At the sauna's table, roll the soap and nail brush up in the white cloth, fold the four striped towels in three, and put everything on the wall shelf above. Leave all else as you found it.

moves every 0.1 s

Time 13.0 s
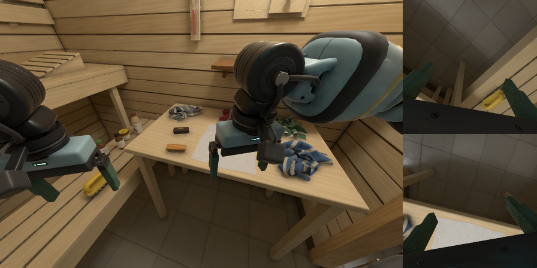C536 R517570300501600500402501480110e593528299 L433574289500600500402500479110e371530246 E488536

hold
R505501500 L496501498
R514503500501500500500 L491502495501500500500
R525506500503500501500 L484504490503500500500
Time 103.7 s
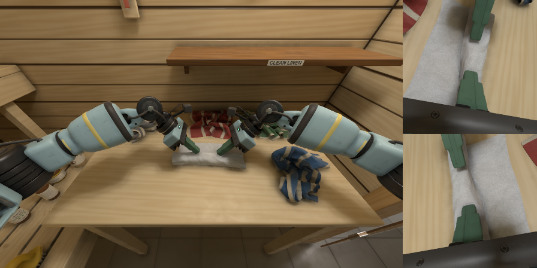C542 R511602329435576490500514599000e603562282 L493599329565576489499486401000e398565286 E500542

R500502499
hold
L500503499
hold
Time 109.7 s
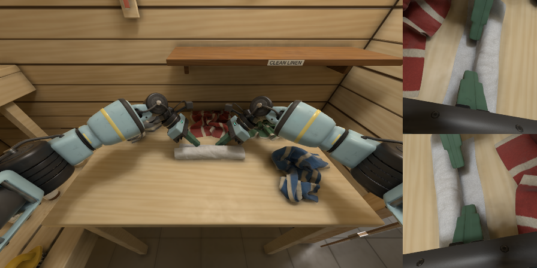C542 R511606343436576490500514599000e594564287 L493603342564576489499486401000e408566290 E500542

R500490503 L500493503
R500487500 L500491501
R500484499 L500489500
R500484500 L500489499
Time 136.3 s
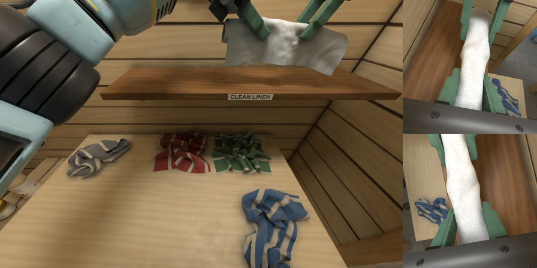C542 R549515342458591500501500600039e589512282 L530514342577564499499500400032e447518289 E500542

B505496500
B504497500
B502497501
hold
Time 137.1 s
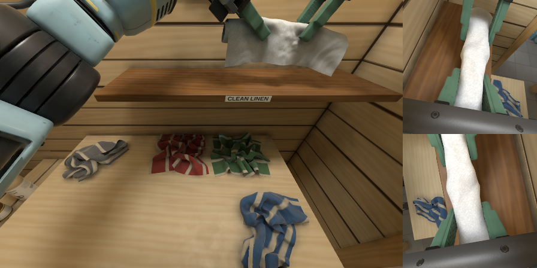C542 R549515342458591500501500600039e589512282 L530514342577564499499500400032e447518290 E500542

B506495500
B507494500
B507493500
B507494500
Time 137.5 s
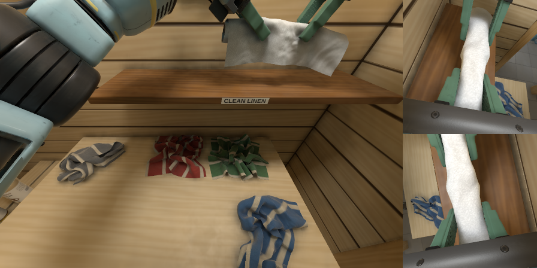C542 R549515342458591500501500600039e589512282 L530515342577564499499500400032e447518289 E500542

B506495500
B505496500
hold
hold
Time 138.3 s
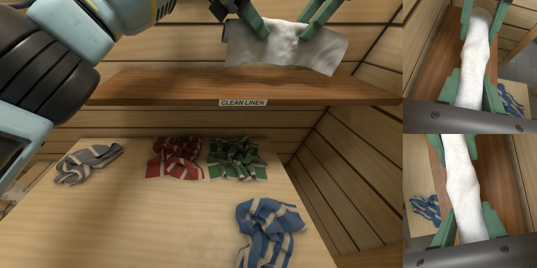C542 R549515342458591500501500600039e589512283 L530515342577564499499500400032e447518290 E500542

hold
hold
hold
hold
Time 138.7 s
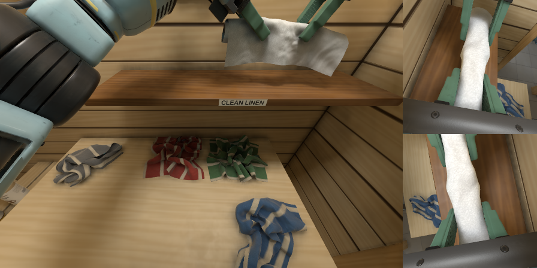C542 R549515342458591500501500600039e589512283 L530514342577564499499500400032e447518290 E500542

hold
hold
hold
hold
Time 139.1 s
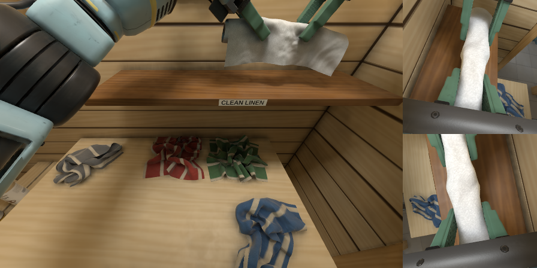C542 R549515342458591500501500600039e589512283 L530515342577564499499500400032e447518290 E500542

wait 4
R501502502 L501502502
R502506504 L502506504
R504510506e503501499 L504510506
R505511506e505501498 L505511506
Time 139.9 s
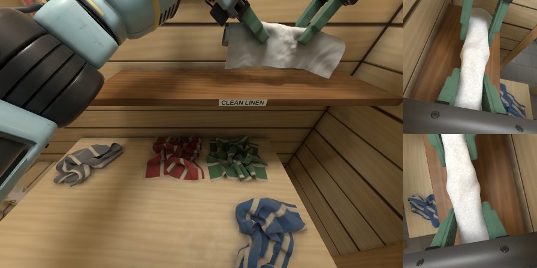C542 R550518344458591500500500600039e590513283 L531517344577564499499500400032e449519290 E500542

R505511505 L505512505
R504512503 L504512503
R503512502 L504512502
R504511501 L504511501
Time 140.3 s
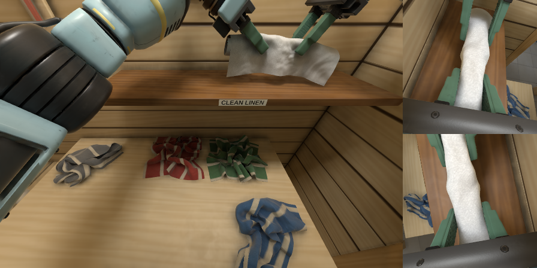C542 R552523345458591500500500600039e592515283 L533522345577564499499500400032e449521291 E500542

R504510500 L504511500
R503510498 L503511499
R503510496 L503510496
R503509493 L503510492
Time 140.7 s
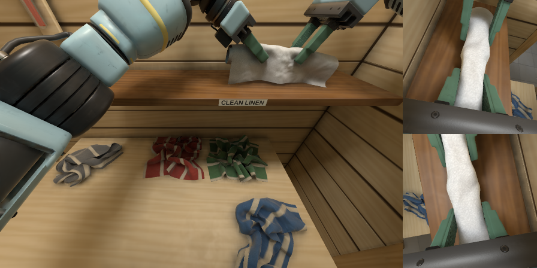C542 R554528344458591500500500600039e597518282 L535527344577564499499500400032e447525292 E500542

R503509490 L502509490
R501509489 L501508490
R500508489 L500508490
R500507489 L500508489
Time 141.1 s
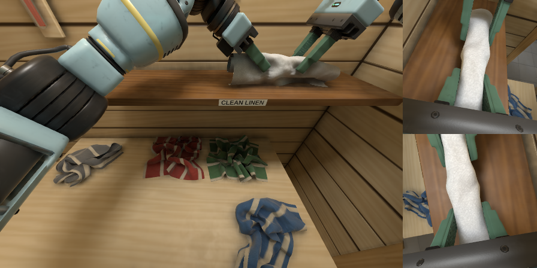C542 R554531340458591500500500600039e603522279 L535530340577564500499500400032e442529294 E500542

R500507489 L500508489
R500507490 L500508489
R500508490 L500508489
R500508490 L500508491
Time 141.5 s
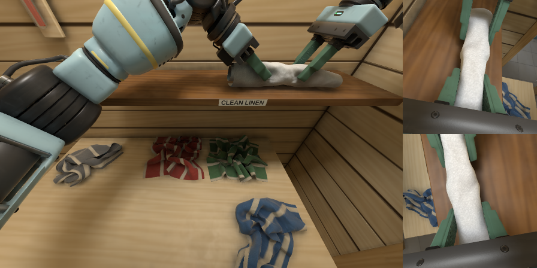C542 R554535336458591500500500600039e608525277 L535534335577564500499500400031e437532295 E500542

R500507492 L500507493
R500505495 L500505494
L500503497
R500500499
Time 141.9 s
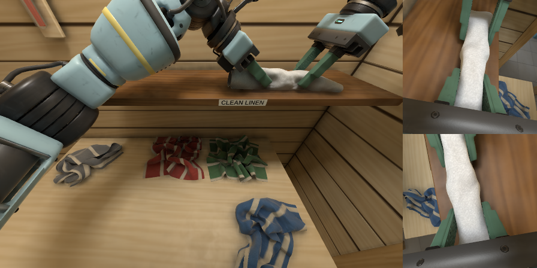C542 R554537333458591500500500600039e611527276 L535536333577564499499500400031e435534296 E500542

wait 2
R500500500
R500501500 L500501500
R500503500 L499503500
R500504499 L499503500
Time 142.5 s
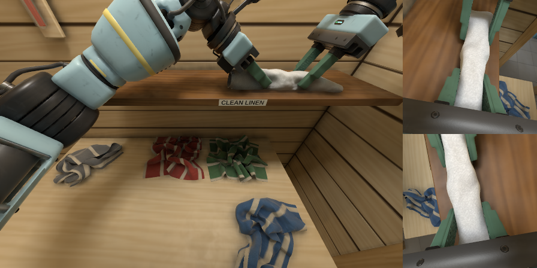C542 R554538333458591500500500600039e611527275 L535537333577564499499500400032e434535296 E500542

R500503499 L500503500
R500500500 L500500500
hold
hold
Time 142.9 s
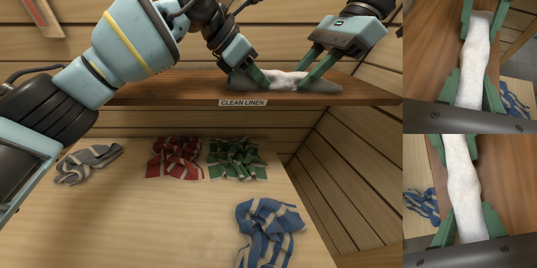C542 R554538333458591500500500600039e611527275 L535537333577564499499500400031e434535296 E500542

hold
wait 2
R500500500500500500529 L500500500500500500533
hold
hold
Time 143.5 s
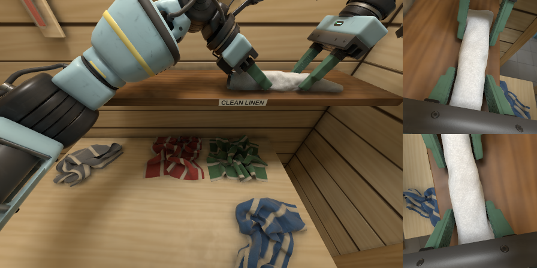C542 R554538333458591500500500600057e611527275 L535537333577564499499500400054e434535296 E500542

hold
hold
hold
R500497500 L498497500
R500492500 L495493500
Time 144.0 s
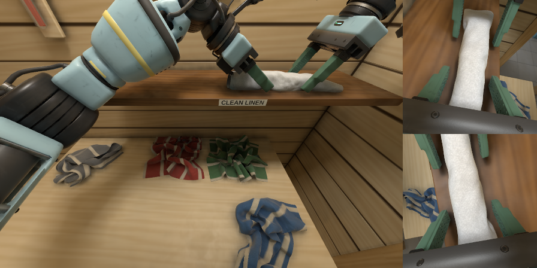C542 R554538333458591500500500600068e611527275 L535537333577564499499500400064e434535296 E500542

R498487500 L491489500
R496485500 L488486500
R495485501 L486485500
R495485501 L485485500
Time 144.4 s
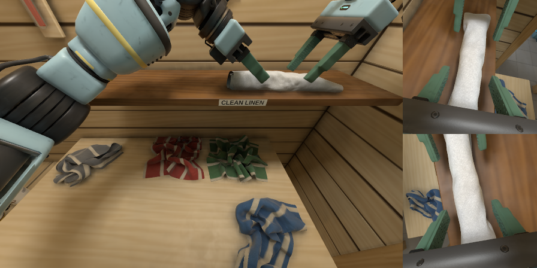C542 R553532333458591500500500600068e608524277 L530531333577564499499500400064e431532295 E500542

R493485502 L486486500
R491486502 L486487500
R489486503 L485487500
R487486503 L485487500
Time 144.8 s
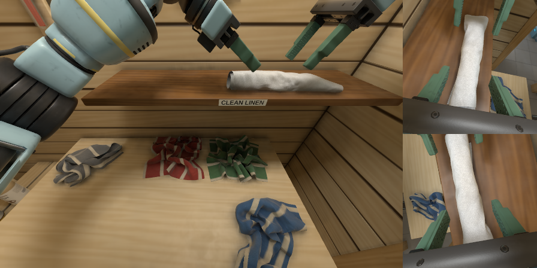C542 R549525334458591500500500600068e603520279 L524526333577564499499500400064e428529295 E500542

R485487504 L485487500
R485488504 L485488500
R487491503 L488491500
R489494502 L491494500
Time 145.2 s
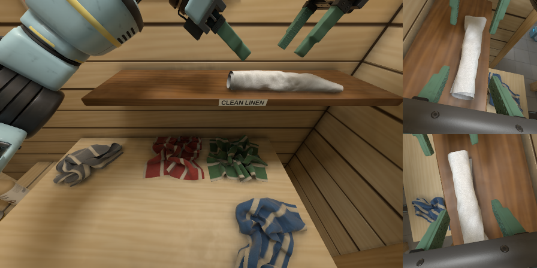C542 R543520336458591500500500600068e597516281 L518521333577564499499500400064e425527294 E500542

L495497500
hold
R500500500
L501500500
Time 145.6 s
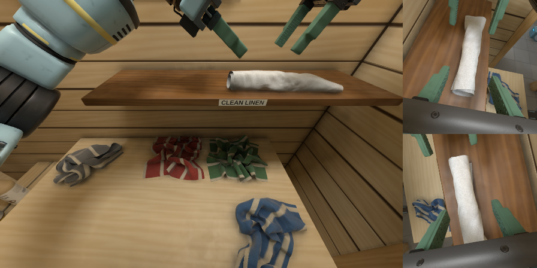C542 R542519336458591500500500600068e595515281 L516520333577564499499500400064e424527294 E500542

hold
B496504500
B488510500
B479517500
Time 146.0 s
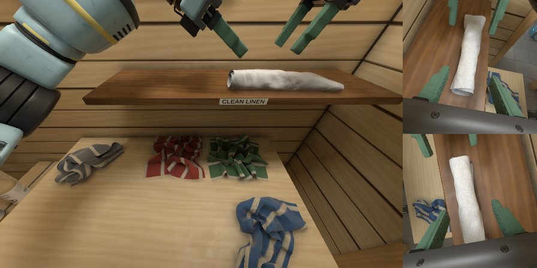C542 R541520336457591500500500600068e594515280 L516520333576564499499500400064e423527293 E500542

B471523500
B464528500
B460531500
B458533500
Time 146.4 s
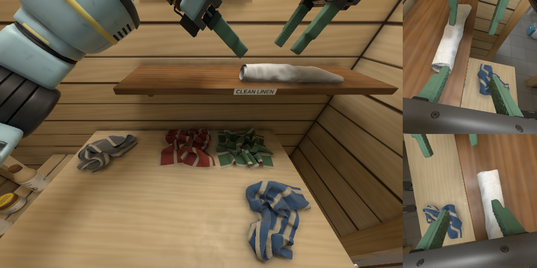C542 R542519336458591500500500600068e595515281 L516520333577564499499500400064e424527293 E500542

B457534501
B458533501
B462530500
R501500501 B467526500
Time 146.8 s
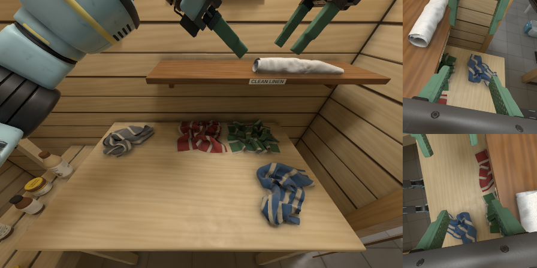C542 R542519336458591500500500600068e596515282 L517520333577564499499500400064e424527294 E500542

B473521500
B481515500
B490509500
R502502502500500500500
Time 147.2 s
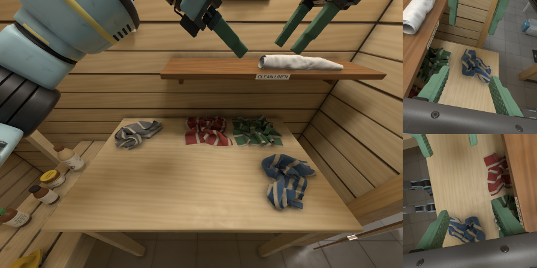C542 R542519336458591501500500600068e596515282 L517520333577564500499500400064e424527294 E500542

R502502503
hold
hold
hold
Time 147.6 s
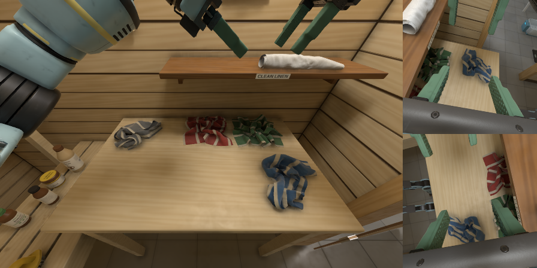C542 R542519336458591500500500600068e595515281 L516520333577564499499500400064e424527293 E500542

hold
hold
hold
hold
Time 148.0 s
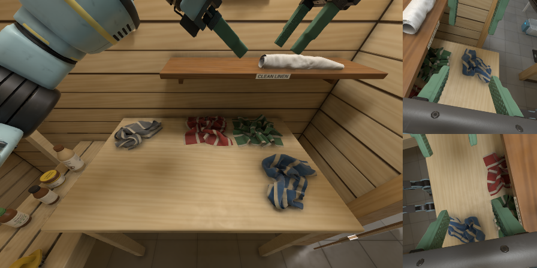C542 R542519336458591500500500600068e595515281 L517520333577564499499500400064e424527294 E500542

R497506496500500501500 L493506496500500501497
R493514493500500502494 L485514493
R490523489500500504500 L476523490500500502496
R488530486500500505491 L471529488500500503496
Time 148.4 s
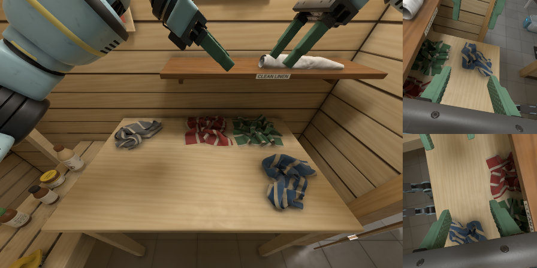C542 R538527332454589501500499600058e600520281 L509527330575566500500500400057e416531293 E500542

R488533486500500505500 L471532488500500503500
R488534489500500505496 L473533489500500503497
R489535493499500505500 L476534493
R491537496499500505497 L480536496499501502497
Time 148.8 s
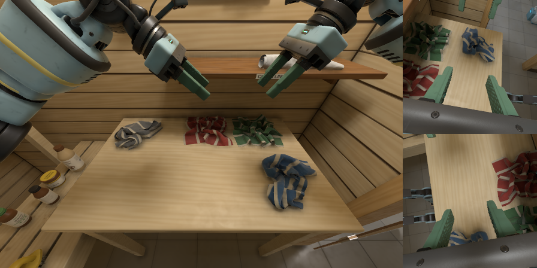C542 R533542328448585500500500600051e608531279 L498541326573568500500501400051e402541291 E500542

R493539499500500504500 L483540499499501503500
R495542501500500504496e513521494 L485542501500500503496
R495546501500500504500 L487545502
R495548501500500504497 L487548503500500501497e483523490
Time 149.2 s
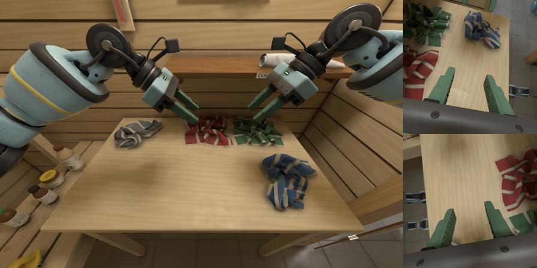C542 R531560328443582500500500600044e613540277 L492560326571571500499500400044e395551288 E500542

R495549502500500504500 L488549503500500501500
R496550503500501503497 L488550504500500502497
R496549503500501503500 L490550504
R496546503500500504496 L491547505500500502496
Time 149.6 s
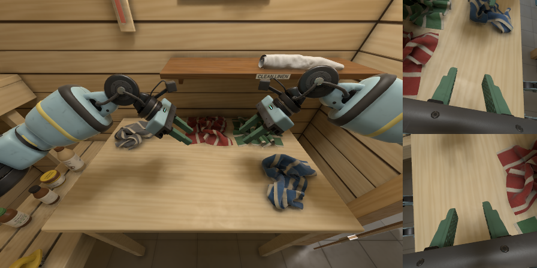C542 R529582329439579501501500600037e616552275 L487582327569572500499500400037e389561284 E500542

R496543503500500504500 L492544505500500502500
R497540503500500504497 L492541506500500502497
R497534503500500503500 L493535506
R497529504500500503500 L495529507500500501500
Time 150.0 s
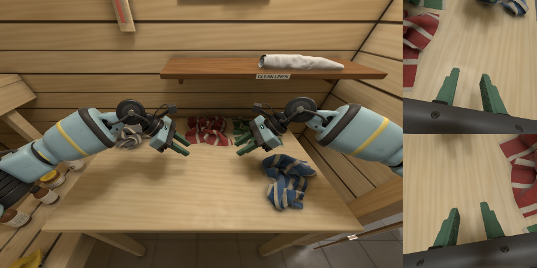C542 R527598330434575500500500600034e616561273 L484598330568574499499500400035e388569281 E500542

R498523507 L496524510
R499520512500500501500 L497520514500500501500
R499517519 L497517520
R498516525 L498516524
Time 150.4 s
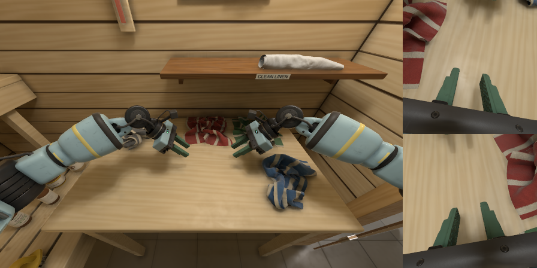C542 R527607336433574500500500600034e613566275 L482607337567574499499500400035e391573282 E500542

R499514528e482503514 L498514527
R499512529 L498512529
R499509527 L499509527
R499507524 L500507524
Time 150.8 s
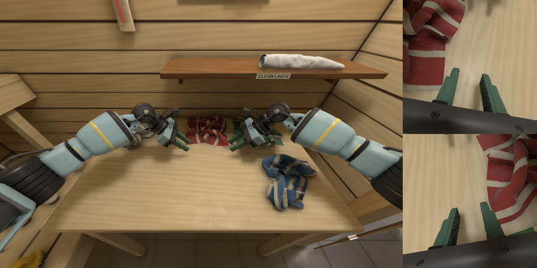C542 R526611347433574500500500600034e604568281 L482611347567574499499500400035e399574285 E500542

R500505521 L500505521
R501504518 L500504520
R500503516 L500502518
R500502515 L500502517
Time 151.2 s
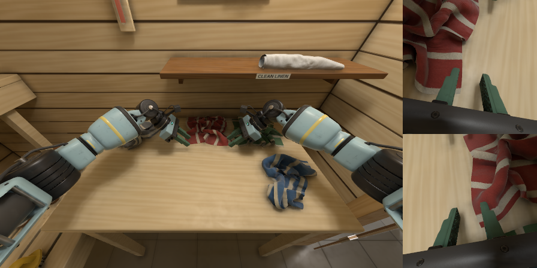C542 R526613356433575500500500600034e597568285 L482613356567574499499500400035e407573289 E500542

R500502515 L500502516
R500502513 L500502515
R500501509 L500501511
R500500506 L500500507
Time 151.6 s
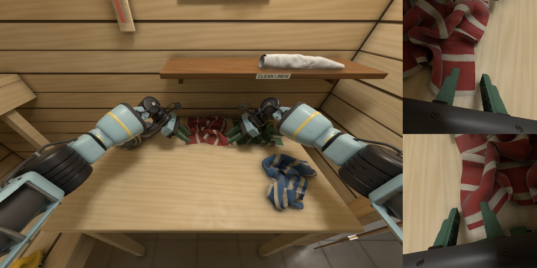C542 R526614361433575500500500600034e591568288 L482614362567574499499500400035e414571292 E500542

R500500503 L500500504
hold
hold
hold
R500503501500500501500 L500503502
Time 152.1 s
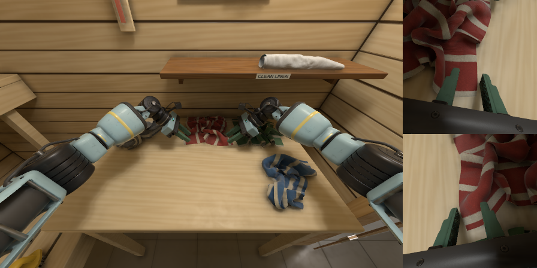C542 R526614361433575500500500600034e590568289 L482614363567574499499500400035e416570292 E500542

R500506502 L500505503500499500500
R499508503 L501506504
R499507503499501500500 L500506504
L500504502
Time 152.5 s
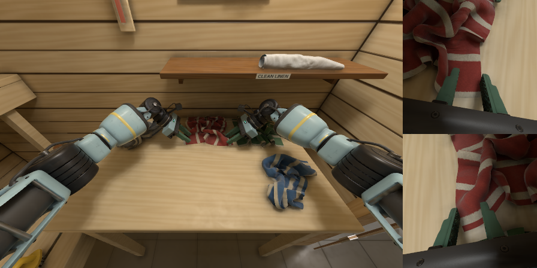C542 R526616362433574500501500600034e588569289 L482616364567574500500500400035e418571292 E500542

hold
hold
hold
R500501500 L500501500
R500502500 L500502500
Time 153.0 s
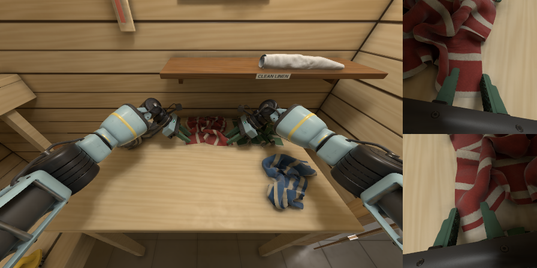C542 R526617362433574500501501600034e587569289 L482617364567574500500500400035e418571292 E500542

R500504500 L500504500
R500504500 L500504500
R500504500 L500504500
R500503500 L500504500
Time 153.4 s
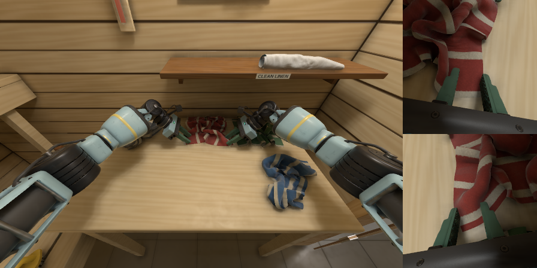C542 R526618362433574500501501600034e587570289 L482618364567574500500500400035e419572292 E500542

R500504500 L500504500
R500504500 L500504500
R500504500
R500505500 L500505500500500501500
hold
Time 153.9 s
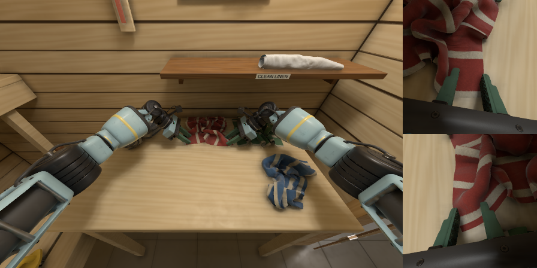C542 R526619363432574501501500600034e587570290 L482619365567574500500500400034e419572293 E500542

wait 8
L500504500
R500504500500500499490 L500504500499500501490
R500504500500500499490 L500505500500500501490
R500505500500500500490 L500505500500500500490
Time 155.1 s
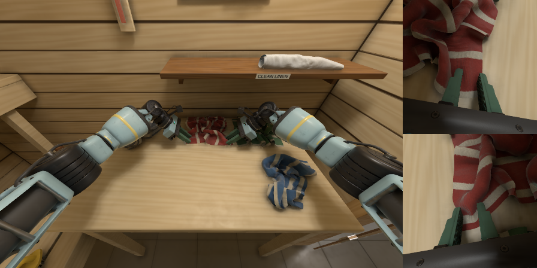C542 R526619363433574501501500600024e587570290 L482619365567574500500500400023e419572293 E500542

R500505500499500500490 L499505500500500500490
hold
hold
R500505500500500499493 L499505501500500501493
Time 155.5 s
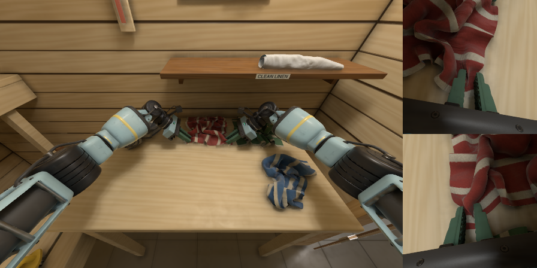C542 R526619363432573500501501600015e587570290 L482619365568574500500500400015e419572293 E500542

R500505500500500499493 L499505501500500501493
R500505500500499499495 L500505500499500501495
hold
hold
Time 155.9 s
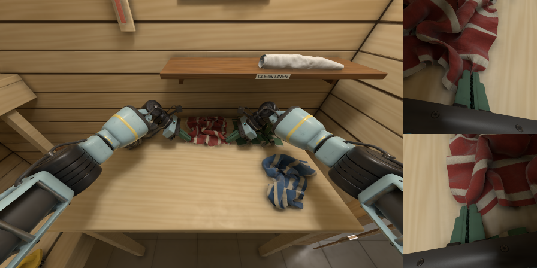C542 R526619363432574501501500600002e587570290 L482619365567574500500500400002e419572293 E500542

L500505500500500501500
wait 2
R500503499 L499503499
R501502498 L499501497
R501499496499500499500 L499498494
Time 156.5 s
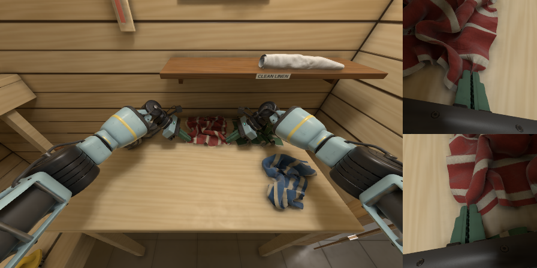C542 R526618362433574500501500600002e587570289 L482619364567574500500500400002e418572292 E500542

R501496493 L499495490
R500493489500500499500 L498493486
R501492487501500500500 L497493482501501500500
R501493480502500500500 L496494477502501500500
